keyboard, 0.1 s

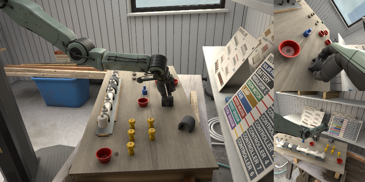R 120 513 930, 21 98 -3, 19 -1 98, 44, tips 19 24 148, 31 87 150, 8 87 149, -13 48 73. Base. Camera 1264, -3 44 90, 100 7 0

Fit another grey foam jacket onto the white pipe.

> a1 r2 x17 thumb 0 1 0 ring 0 0 -1
